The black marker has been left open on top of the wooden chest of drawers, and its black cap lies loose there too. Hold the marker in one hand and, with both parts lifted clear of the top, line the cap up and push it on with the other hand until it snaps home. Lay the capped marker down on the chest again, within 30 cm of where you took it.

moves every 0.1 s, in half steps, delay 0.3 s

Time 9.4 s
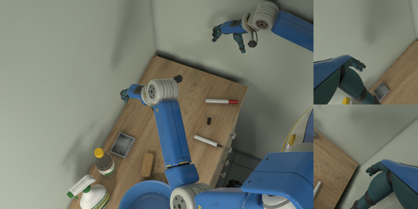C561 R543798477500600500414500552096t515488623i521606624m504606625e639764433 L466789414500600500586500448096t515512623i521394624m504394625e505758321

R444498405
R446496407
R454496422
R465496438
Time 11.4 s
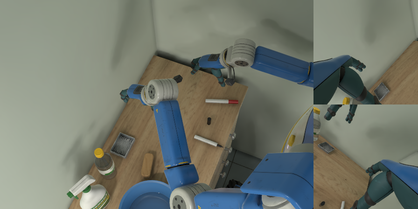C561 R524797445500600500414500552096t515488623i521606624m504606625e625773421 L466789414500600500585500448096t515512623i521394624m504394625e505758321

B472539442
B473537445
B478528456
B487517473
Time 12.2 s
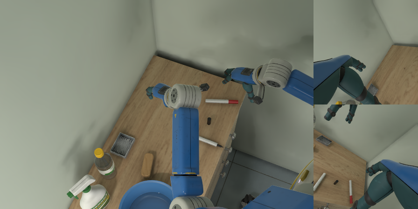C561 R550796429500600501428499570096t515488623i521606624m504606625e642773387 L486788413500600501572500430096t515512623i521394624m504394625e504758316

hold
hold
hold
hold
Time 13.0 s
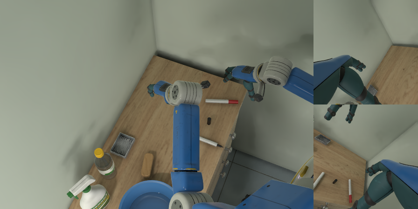C561 R550797432500600500428500570096t515488623i521606624m504606625e642773387 L487789416500600500572500430096t515512623i521394624m504394625e504758316

L502496496i501500500m501500500
R500498496 Li502500500
Lm502500500
hold
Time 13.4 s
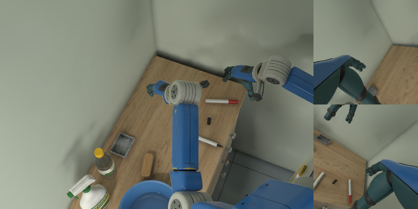C561 R550797433500600500428500570096t515488623i521606624m504606625e642773387 L487789416500600500571500430096t515512623i521394624m504394625e504758316

Li501500500
hold
hold
hold
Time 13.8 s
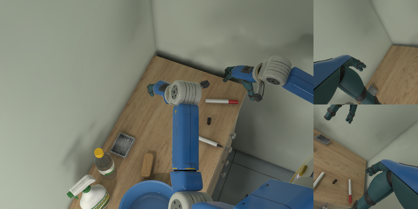C561 R550797433500600500428500570096t515488623i521606624m504606625e642773387 L487789416500600500571500430096t515512623i523394624m506394625e504758316

hold
Ri501500500m501500500
Ri502500500
Rm502500500
Ri502500500
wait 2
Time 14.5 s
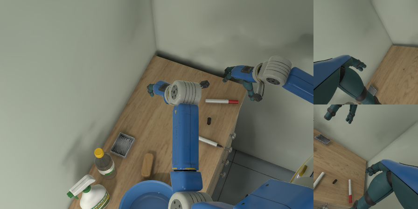C561 R550797433500600500428500570096t515488623i523605624m505606625e642773387 L487789416500600500571500430096t515512623i524395624m506394625e504758316

hold
R493508489500508500500t500504501i500494501m500495500 L498496482506500497500t500496501i500506501m500505500
R488522479500518500500t500511501i500485501m500488500 L496496465513498493500t500489501i500515501m500512500
R483530470500528500500t500512501m500488500 L492496451517496488500t500488501i500514501m500512500
R480532467502532500500t500513500i500489500m500488500 L490494445522496486500t500487500i500511500m500512500
R480532467502536500500t500511500i500489500m500488500e468510466 L490496445526498485500t500489500i500511500m500512500
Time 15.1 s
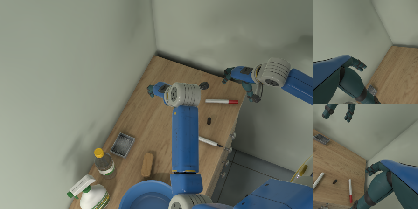C561 R549799432500600499431500572096t515490624i524602625m506604625e642773386 L487789414502600502572501430096t515510624i524398625m506396625e504758315

R481530470500536500500t500512500i500488500m500488500e474506483 L490496447526498485500t500488500i500511500m500512500
R483528474500536500500t500513500i500489500m500488500e472502495 L492496451526496485500t500487500i500511500m500512500
R485530476500536500500t500512500i500488500m500488500e470502497 L493498455526496483500t500488500i500511500m500512500
R486530478500536500500t500510500i500495500m500488500e470502501 L495498455526496483500t500490500i500505500m500511500
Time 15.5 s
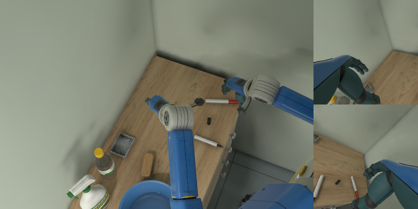C561 R545807425500600500453500588062t515507624i524583626m506586625e634776377 L485788403512597521574505432062t515493624i524417626m506414625e506765296

R487528476500536500500t500509500i500494500m500495500e468500502 L493498455526496485500t500492500i500506500m500505500
R485526476500538500500t500502500m500495500e463500504 L495498455526496485500t500498500m500504500
R485526476500538500500t500503500i500497500e461500504 L493498455526496485500t500497500
R487528476500536500500t500502499i500497499m500497499e459498503 L493498455526496483500t500494499i500504499m500505499
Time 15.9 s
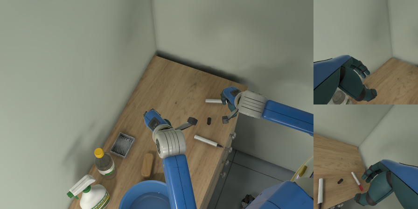C561 R541814420500600500478500598038t515520624i524573626m506572625e628776376 L484788394523589540576509436038t515480624i524426626m506427625e511768280

R485528476500536500500t501512497i499493498m500494498e458496501 L495498455526498483500t500498500i500501500m500501500
R485528476500536500500t500503499i500498499m500498499e453496489 L495500453526498485500
R483530474500536500500t500509498i500496499m500496499e448496478 L494500451526496485500
R483532472500536500500t499495501i500504501m500503501e447494484 L494498451524496485500i500499500
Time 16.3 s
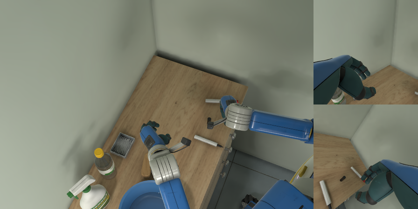C561 R538820415500600500505500600029t515525624i524568625m506569625e620776376 L482787385531577556579512440030t515475624i524431625m506431625e516768267

R483534472500534500500i500503501e452492497 L495498451522496486500t500501500
R485530474500528500500t500494502e459490507 L497498457519498490500
R488522481500520500500e469492511 L498498468515498492500
R495512489500510500500e483494508 L500498484
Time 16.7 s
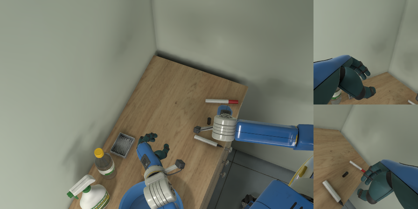C561 R534827409500600500531500595027t515527623i523568625m506569625e609775373 L481787376537562569582513445032t515477624i524429626m506430625e519764254

L502498496
hold
R506498503500500502500
hold
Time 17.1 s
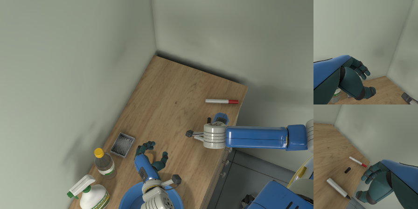C561 R532831406501600500540499592031t515524624i524569625m506570625e605774375 L480787371538556574583514446033t515477624i524429626m506430625e518761248

R502496500
hold
L504496498
R502496502 L506494499
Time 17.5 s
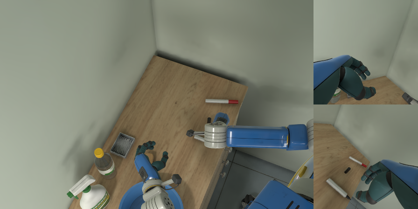C561 R532831407500600500540500592031t515524624i524569625m506570625e605774375 L480787371538556574583514446033t515477624i524429626m506430625e518761248

hold
hold
hold
R502502498 L504500500
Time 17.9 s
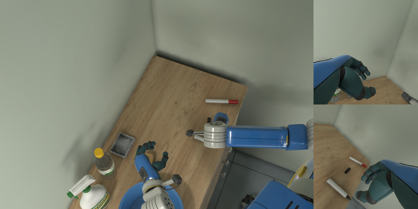C561 R532831407500600500540500592031t515524624i524569625m506570625e605774375 L480786371538556574583514446033t515477624i524429626m506430625e518761248

R502514498e498516500 L504512500e496514500
R502530500e498534502 L504530500e496532500
R502544500e498544502 L502544500e496544500
R502552500e496544500 L502552500e496544500
R502550500e498544498 L502550500e498542500
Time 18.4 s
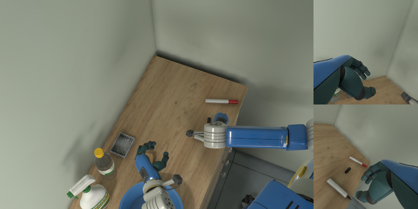C561 R532833407500600500540500592031t515524624i524569625m506570625e605777375 L481789371538556574583514446033t515477624i524429626m506430625e518764248

R504542500e498542500 L502542500e498542500
R504538500e498542500 L504538500e500542500
R504538500e498542500 L504536498e500542500
R502530500e498542502 L504530498e500542500
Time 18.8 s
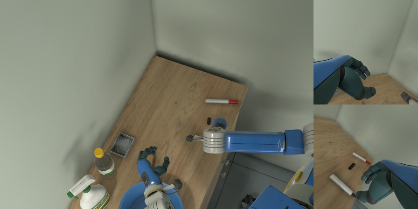C561 R532844407500600500540500592031t515524624i524569625m506570625e605786375 L480800371538556574583514446033t515477624i524429626m506430625e517773248

R502516498e500532502 L502516500e500532500
Le500514502
hold
hold
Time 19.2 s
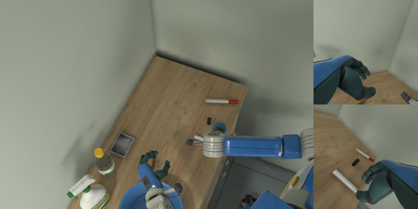C561 R532851407500600500540500592031t515524624i524569625m506570625e605793375 L481807371538556574583514446033t515477624i524429626m506430625e518780248

hold
hold
R498500500
R496504500
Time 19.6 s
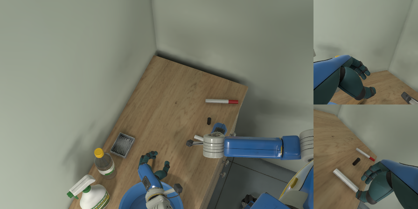C561 R532851407500600500540500592031t515524624i524569625m506570625e605795375 L480807371538556574583514446033t515477624i524429626m506430625e518781248

R494506501e489496509
R494506501e488496513
R494506499e489496511
R496508500e489498507
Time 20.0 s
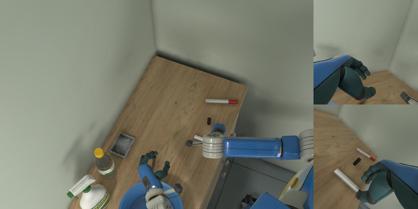C561 R531852407500600500540500592031t515524624i524569625m506570625e604794375 L480807371538556574583514446033t515477624i524429626m506430625e518781248

R496508500e489496507
R498508500e489496507
R498508500e491496507
R500508500e493498505
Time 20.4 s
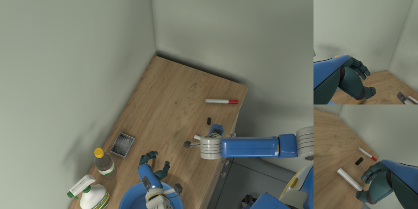C561 R529854407500600500540500592031t515524624i524569625m506570625e602794377 L480807371538556574583514446033t515477624i524429626m506430625e518781248

R500508500e493498505
R500510500e493498505
R502510500e493498507
R504510500e495498507
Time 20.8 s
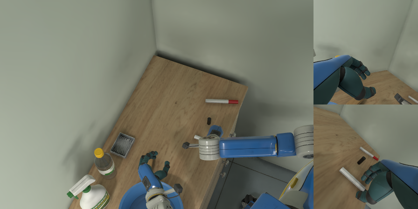C561 R528857406500600500540500592031t515524624i524569625m506570625e601793378 L480807371538556574583514446033t515477624i524429626m506430625e518781248

R502508500498502500500e495498506
R502508500e493498505
R502506500500500500500
hold
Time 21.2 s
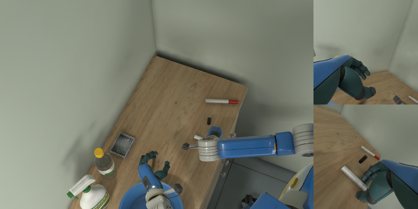C561 R528859407500600500540500592031t515524624i524569625m506570625e600793380 L480807371538556574583514446033t515477624i524429626m506430625e518781248

R502498498
hold
hold
hold
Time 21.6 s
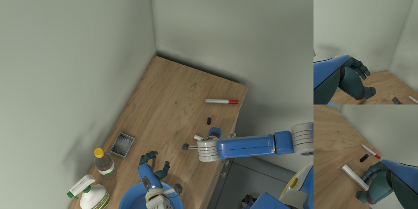C561 R528861407500600500540500592031t515524624i524569625m506570625e600792380 L480807371538556574583514446033t515477624i524429626m506430625e518782248

hold
R504500500
hold
hold
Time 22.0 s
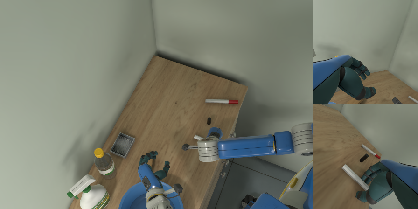C561 R528860406500600500540500592031t515524624i524569625m506570625e600792380 L480807371538556574583514446033t515477624i524429626m506430625e518782248

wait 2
R502498502
R502502504e496496516
R502506504e494494519
R502498500e499500494
R504498500
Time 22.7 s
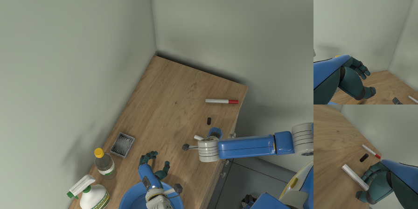C561 R528861407500600500540500592031t515524624i524569625m506570625e600792380 L480807371538556574583514446033t515477624i524429626m506430625e518782248

R502498500
hold
hold
hold
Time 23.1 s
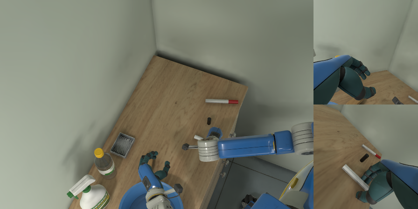C561 R528861407500600500540500592031t515523625i524569625m506570625e600792381 L480807371538556574583514446033t515477624i524429626m506430625e518782248

R507498505t500507500i500496500m500496500
R511496509500502500500
R511498509i500496500m500496500
R507498505t500505500i500496500m500496500
R506500503t500504500i500496500m500496500
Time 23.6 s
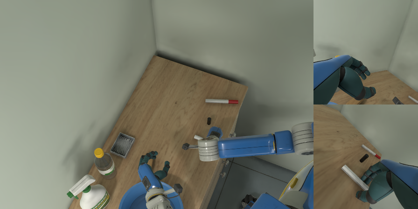C561 R529861407500600500540500592027t515526625i524568625m506568625e600792381 L480807371538556574583514446033t515477624i524429626m506430625e518782248

Rt500505500i500496500m500496500
Rt500506499i500495500m500496500
Rt500506499i500495500m500496500
Rt500501499i500497500m500496500
